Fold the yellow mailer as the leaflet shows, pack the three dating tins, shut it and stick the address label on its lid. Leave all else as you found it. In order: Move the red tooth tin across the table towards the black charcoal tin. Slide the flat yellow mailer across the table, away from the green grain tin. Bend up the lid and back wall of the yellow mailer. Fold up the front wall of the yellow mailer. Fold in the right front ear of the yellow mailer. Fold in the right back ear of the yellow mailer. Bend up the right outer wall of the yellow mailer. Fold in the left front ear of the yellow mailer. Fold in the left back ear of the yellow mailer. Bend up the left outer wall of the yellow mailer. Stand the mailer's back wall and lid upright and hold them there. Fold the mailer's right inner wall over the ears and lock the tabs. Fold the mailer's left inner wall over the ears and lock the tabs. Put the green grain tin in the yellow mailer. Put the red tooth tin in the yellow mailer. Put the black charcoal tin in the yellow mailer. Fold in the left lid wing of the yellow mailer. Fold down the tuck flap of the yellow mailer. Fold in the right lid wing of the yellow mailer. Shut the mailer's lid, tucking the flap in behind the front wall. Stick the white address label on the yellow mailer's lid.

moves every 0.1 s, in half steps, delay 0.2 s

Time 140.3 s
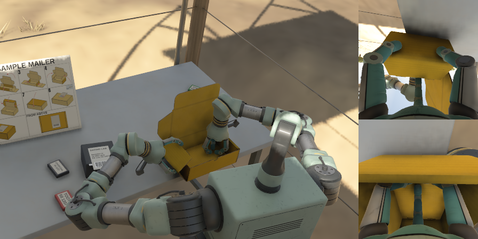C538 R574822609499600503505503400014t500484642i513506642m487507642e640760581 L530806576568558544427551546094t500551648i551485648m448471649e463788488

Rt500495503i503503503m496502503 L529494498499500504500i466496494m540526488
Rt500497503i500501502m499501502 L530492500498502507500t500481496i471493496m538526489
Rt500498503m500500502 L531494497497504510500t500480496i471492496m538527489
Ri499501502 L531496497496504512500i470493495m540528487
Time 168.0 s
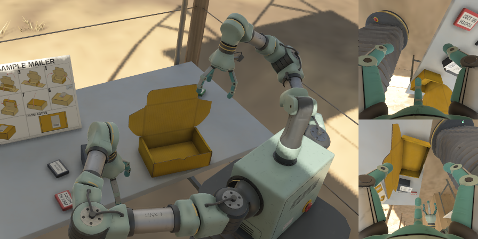C538 R557741603485598488517491402115t500435647i557533647m443533647e626719626 L481780507513598514401511513112t500564647i555468647m445468647e475733431

B519464577
B517467572
B515470565
B513473556
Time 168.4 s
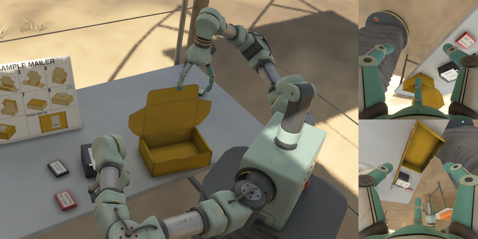C538 R537741606488598485539491408115t500435647i557533647m443533647e599719644 L485780495509598517401511490112t500564647i555468647m445468647e497733420

B511477548
B509481539
B506486528
B504491517
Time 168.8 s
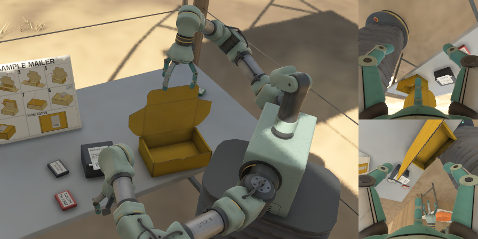C538 R523741605491598483553491416115t500435647i557533647m443533647e577719653 L489780488506598518404511475112t500564647i555468647m445468647e514733414

hold
hold
hold
hold
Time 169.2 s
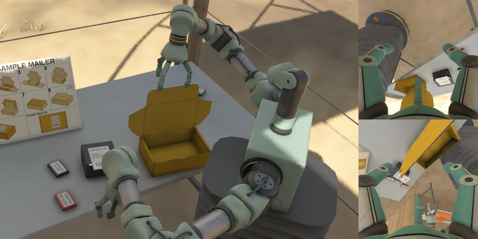C538 R519741605491598483557491418115t500435647i557533647m443533647e569719655 L491780486506598518405511471112t500564647i555468647m445468647e520733413

hold
hold
R523498545
R544498584
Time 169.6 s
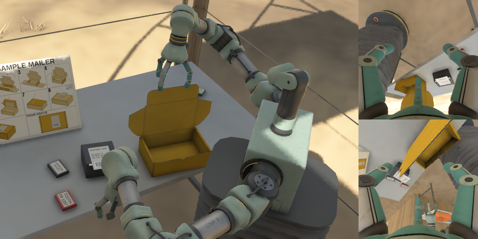C538 R519741604491598483556491418115t500435647i557533647m443533647e569719655 L491780486506598518405511471112t500564647i555468647m445468647e520733414

R562498622
R572498638
R571498642
R571500642
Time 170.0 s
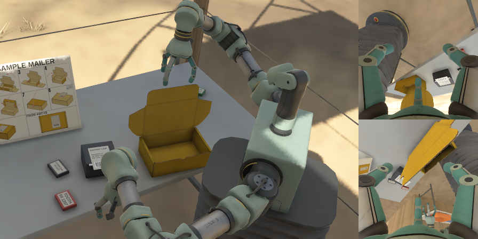C538 R525741616491598483556491418115t500435647i557533647m443533647e577719660 L491780486506598518405511471112t500564647i555468647m445468647e520733414

R570500640
R570500640
R569504641
R563514639
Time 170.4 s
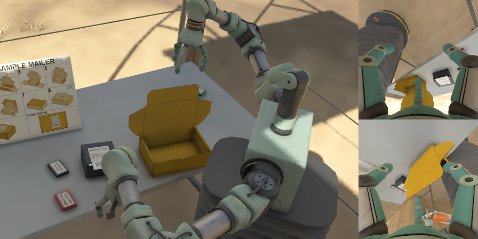C538 R536741638491598483557491418115t500435647i557533647m443533647e596719667 L491780486506598518405511471112t500564647i555468647m445468647e520733414

R552542632
R539570624
R531588621
R529592619
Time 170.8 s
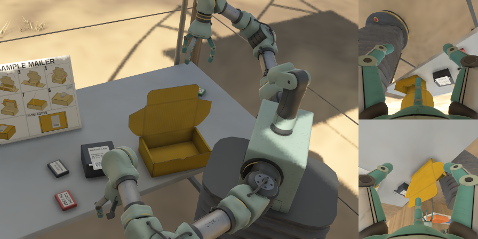C538 R545744659491598482556490418115t500435647i557533647m443533647e610721670 L491780486506598518405511471112t500564647i555468647m445468647e520733414

R529590621
R531590621
R531596619
R530604611
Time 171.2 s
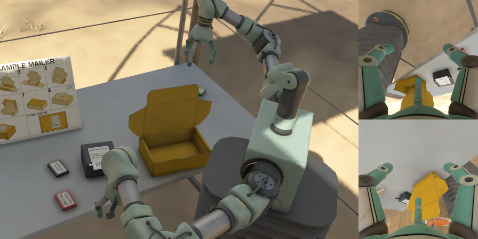C538 R549758678491598482557490418115t500435647i557533647m443533647e616727671 L491780486506598518405511471112t500564647i555468647m445468647e520733414

R528614600
R526622588
R524630577
R522636566
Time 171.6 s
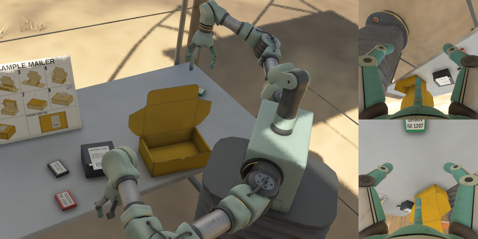C538 R553775695492598482557490418115t500435647i557533647m443533647e618732672 L491780486506598518405511471112t500564647i555468647m445468647e520733414

R520640554
R516636545500502500500
R513602529
hold
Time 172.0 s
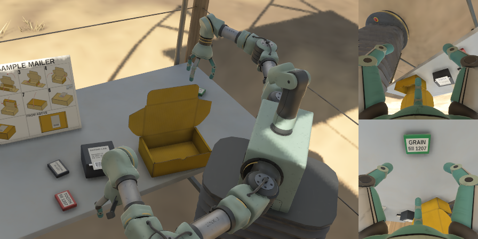C538 R556796706492598482557490418115t500434647i557533647m443533647e617739672 L491780486506598518405511471112t500564647i555468647m445468647e520733414

hold
hold
hold
hold
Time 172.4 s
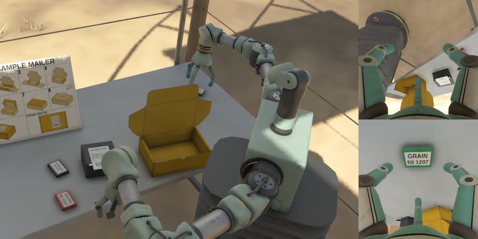C538 R557807709492598482556490418116t500434647i557533647m443533647e615743672 L491780486506598518405511471112t500564647i555468647m445468647e520733414

hold
hold
R501496496
R501494496
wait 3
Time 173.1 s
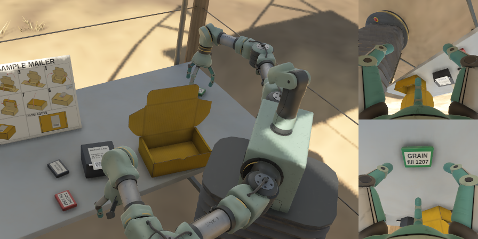C538 R557807709492598482556490418116t500434647i557533647m443533647e615743672 L491780486506598518405511471112t500564647i555468647m445468647e520733414

hold
R501520496500498500500t500504500i496498500m504498500
R500540494500496500500
R498556494500494500500i497499500
R498556494502494499500t500512501i486492501m514492501
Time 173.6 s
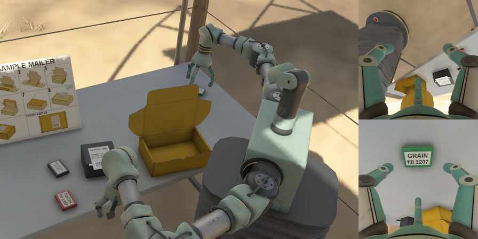C538 R557808708492598482556490418112t500436647i555532647m444532647e615743672 L491780486506598518405511471112t500564647i555468647m445468647e520733414

R499550496t500501500i495497500m505497500
R501540497t500509500i485491499m514492499
R504526499t500499499i502501499m498501499
R505514502t500504500i500500499m500500499
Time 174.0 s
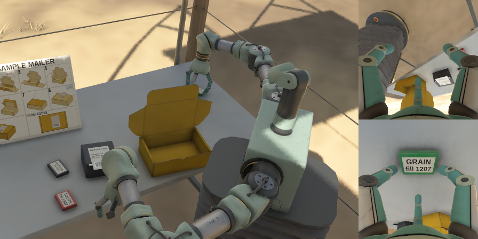C538 R557817708492598482559490420093t500443647i546527647m453527647e614746672 L491780486506598518405511471112t500564647i555468647m445468647e520733414

R506504504t500495500m505497500
R504500505m511494500
Rm511494500
Rm510494500
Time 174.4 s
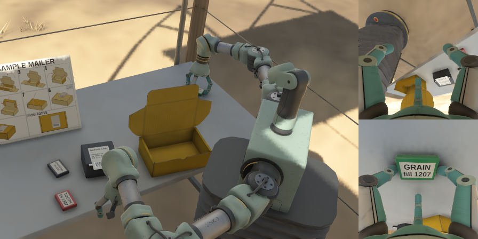C538 R557819709492598483559490420088t500443647i545526646m458524646e613747672 L491780486506598518405511471112t500564647i555468647m445468647e520733414

Rt500509500i491495500m506496499
Rt500522498i477486496m518490494
Rt500508499i495497500m503498500
R503490497t500506500i493493499m506497499
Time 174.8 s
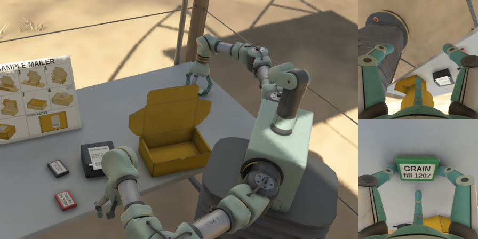C538 R557820709492598483559490420075t500446647i541524646m470517646e613748672 L491780486506598518405511471112t500564647i555468647m445468647e520733414

R501452497t500517498i482482495m513492495
R501408497t500528495i469475487m526485486
R499372492t500529494i469475486
R498356484t500533492i471470485m516491491
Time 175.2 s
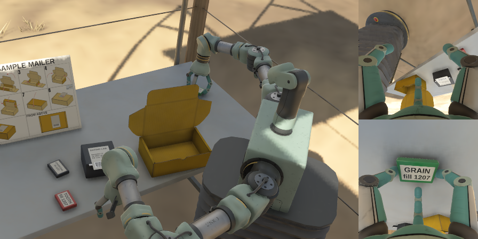C538 R557817709493598483559490420060t500449647i535526646m483509642e613747672 L491780486506598518405511471112t500564647i555468647m445468647e520733414

R495352470i472469485m513493493
R491354457i473468485
R488358445i473467485
R487364435i474466485m513493491
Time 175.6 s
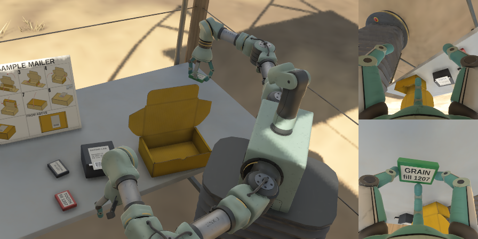C538 R557796707492598483559491420053t500449646i532527646m491505640e616740672 L491780486506598518405511471112t500564647i555468647m445468647e520733414

R483370425
R482376415i474465484
R479386401
R477396391i474465484m512494492
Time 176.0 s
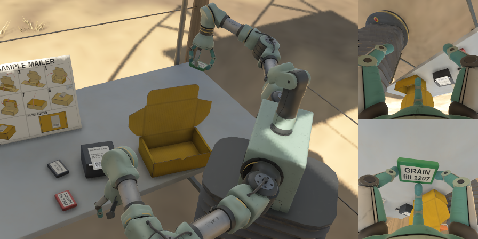C538 R554776697492598483559491420053t500449646i533526646m491505640e618734672 L491780486506598518405511471112t500564647i555468647m445468647e520733414

R476404383
R478408380i474464484m511495493
R478406382
R480402386
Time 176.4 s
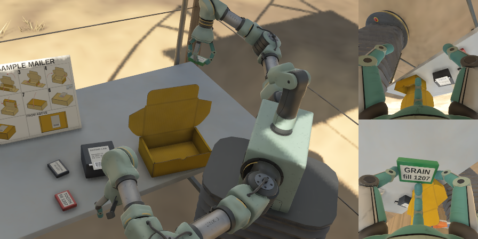C538 R550760681492598483559491419053t500449646i534526646m492505639e617730672 L491780486506598518405511471112t500564647i555468647m445468647e520733414

R478408387i474463483
R472418382m510496494e457450486
R461442376e448456485
R450464369i473462482m509496494
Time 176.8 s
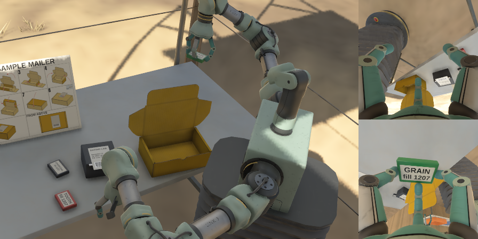C538 R546746664492598483559491419053t500449646i535525646m493505639e613724670 L491780486506598518405511471112t500564647i555468647m445468647e520733414

R442480366
R438488365i473462482m508497495
R436490366
R436492366
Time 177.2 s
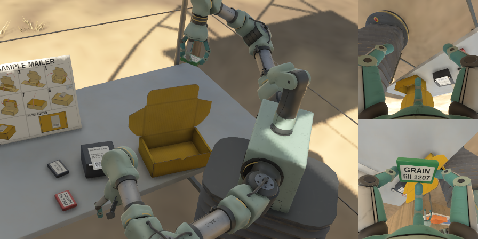C538 R539740644493598483559491420053t500449646i536525646m493505639e604718668 L491780486506598518405511471112t500564647i555468647m445468647e520733414

R438492365
R438492365
R438492365
R440492371
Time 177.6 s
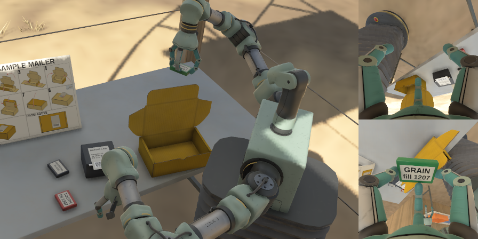C538 R528739624493598483559491420053t500449646i536525646m493505639e588716664 L491780486506598518405511471112t500564647i555468647m445468647e520733414

R457494405
R476494445
R492496477
Rm507497495
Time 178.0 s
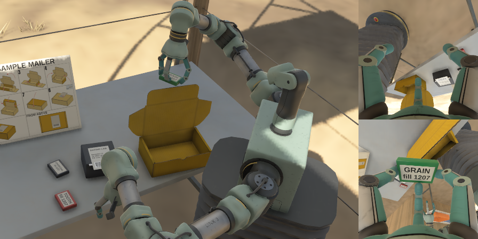C538 R519739606493598483559490420053t500449646i536525646m493505639e572715656 L491780486506598518405511471112t500564647i555468647m445468647e520733414

hold
hold
hold
hold
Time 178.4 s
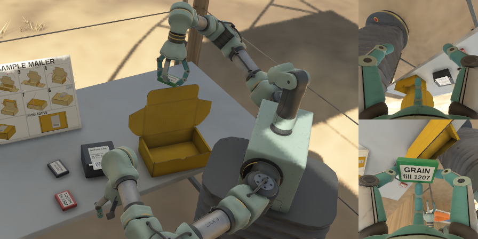C538 R519738604493598483559490420053t500449646i536525646m493505639e570715654 L491780486506598518405511471112t500564647i555468647m445468647e520733414

R503498503m506497496
hold
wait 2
R504498501
hold
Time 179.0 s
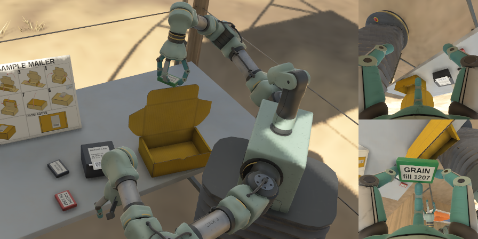C538 R519739605493598483559490420053t500449646i536525646m493505639e570715654 L491780486506598518405511471112t500564647i555468647m445468647e520733414

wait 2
B499503494
B499507485
B498512473
Rm505496496 B497517462
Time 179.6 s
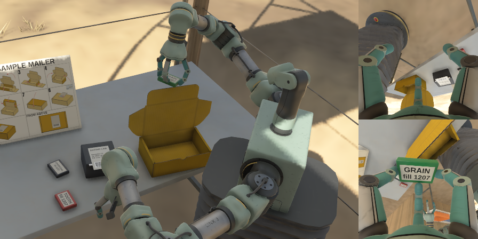C538 R519739605492598483558490419053t500449646i536525646m493505639e571715654 L491780486506598518405511471112t500564647i555468647m445468647e520733414

B496522451
B495526442
B495529435
B495532428
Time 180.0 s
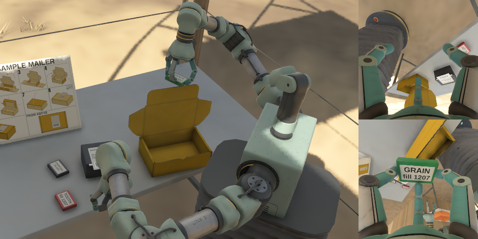C538 R527739608491598483550490414053t500449646i536525646m493505639e583715651 L486780492508598517402511481112t500564647i555468647m445468647e508733417

B495535422
B494536419
B494537417
B495537417
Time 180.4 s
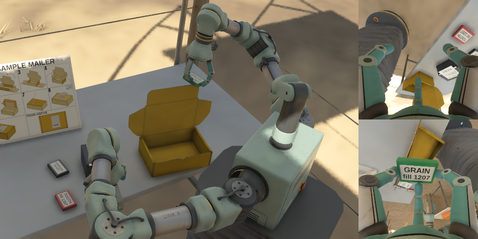C538 R543739610487598486531490406053t500449646i536525646m493505639e607715641 L480780505511598515401511501112t500564647i555468647m445468647e485733427

B495537418
B495535421
B495533426
Ri472463482m504496497 B495530432
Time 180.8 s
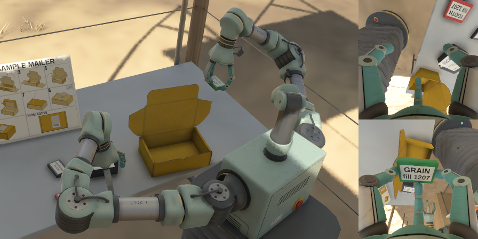C538 R561739608484598489508490401053t500449646i536525646m493505639e631715624 L475780521514598512404511525112t500564647i555468647m445468647e462733445

B495527440
B496523448
B497519458
B497514469
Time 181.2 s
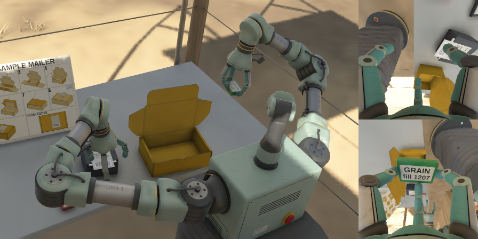C538 R576739603483598492488490401053t500449646i536525646m493505639e648715605 L475780536517598509410511543112t500564647i555468647m445468647e447733463

B498508481
B499503492
hold
hold
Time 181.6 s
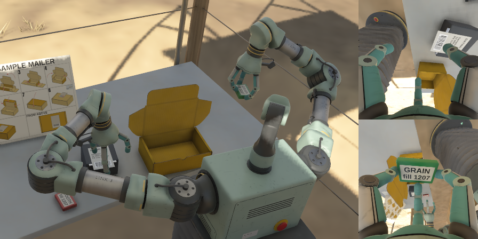C538 R583739600482598494479490403053t500449646i536525646m492504639e654715595 L475780542517598508415511552112t500564647i555468647m445468647e441733473

hold
hold
R472532493500498500500
R446568492500496500500
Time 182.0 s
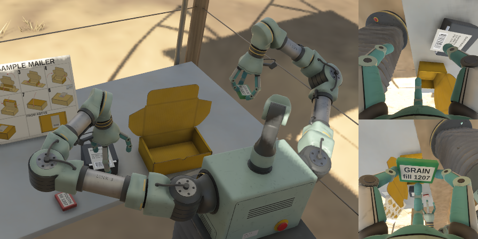C538 R584739600482598494478490403053t500449646i536525646m492504639e655715595 L476780543517598508415511552112t500564647i555468647m445468647e441733473

R422600490500494500500
R411612490500494500500
R409616489501494502500
R408616487501494502500
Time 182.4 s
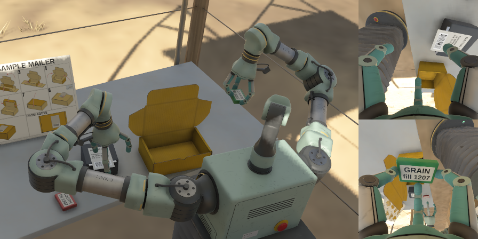C538 R577746600482598494480490403053t500449646i536525646m492504639e650720597 L476780543517598508415511552112t500564647i555468647m445468647e441733473

R407616485501494502500
R408616487501492502500m505498497
R413620494
R420624504500492500500
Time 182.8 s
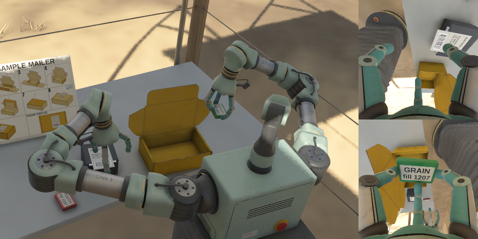C538 R563764598482598493483490402053t500449646i536525646m492504639e639732601 L476780543517598508415511552112t500564647i555468647m445468647e441733473

R429628515
R440624522501494502500
R459592517501496502500
R478552510
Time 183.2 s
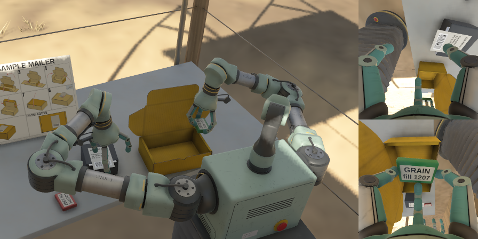C538 R549783599483598493487490401053t500449646i536525646m492504639e628743602 L476780543517598508415511552112t500564647i555468647m445468647e441733473

hold
hold
hold
hold
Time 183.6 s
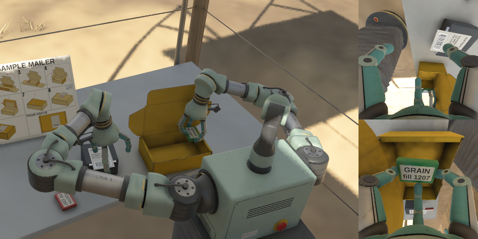C538 R544795601483598492489490401053t500449646i536525646m492504639e623750601 L476780543517598508415511552112t500564647i555468647m445468647e441733473

Rm504499497
hold
hold
R504496501
hold
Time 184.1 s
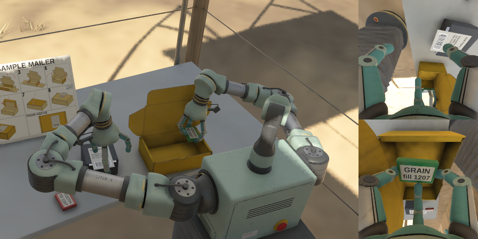C538 R544795601482598492489490401053t500449646i536525646m492504639e623750601 L476780543517598508415511552112t500564647i555468647m445468647e441733473

hold
hold
hold
R504524499e497526497
R504550499
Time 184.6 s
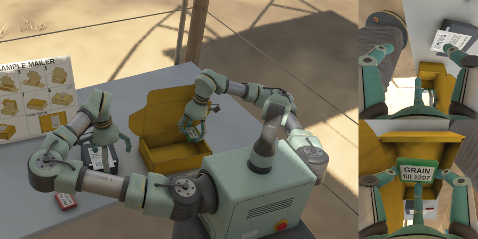C538 R544795601482598492489490401053t500449646i536525646m492504639e624750601 L476780543517598508415511552112t500564647i555468647m445468647e441733473

R503578497
R501588497
R502588499i472464482m504500498
R504582499
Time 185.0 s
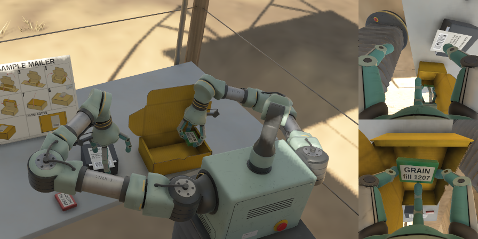C538 R544803601483598492489490401053t500449646i536525646m492504639e624755601 L476780543517598508415511552112t500564647i555468647m445468647e441733473

R504568499
R503552497t501525496i474472488m503500499
R504532499t500509499i491491498m501499499
Rt500499500i501500500m499500500
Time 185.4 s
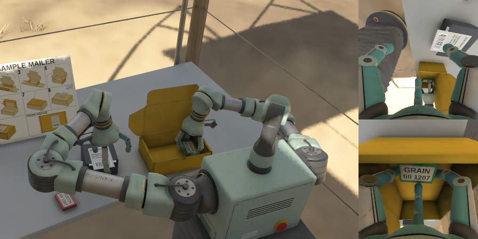C538 R544816601483598492489490401053t500449646i536525646m493505639e624763599 L476780543517598508415511552112t500564647i555468647m445468647e441733473

R502504499t500498500i503500500m498500500
Rt500497500i504500500m497501500
Rt500496500i504500500m496502500
Rt500493500i508501500m481511505
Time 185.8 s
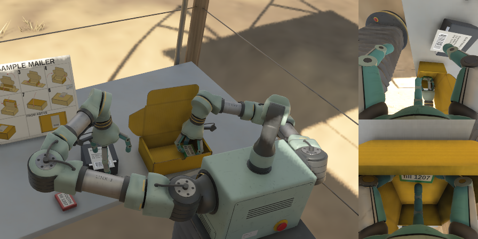C538 R544819601482598492489490401057t500446646i537527646m491505639e625766599 L476780543517598508415511552112t500564647i555468647m445468647e441733473

Rt500495500i506500500m472516507
Rt500501500i503499500m472516506
Rt500505500
Rt500506500i500499500m490506500
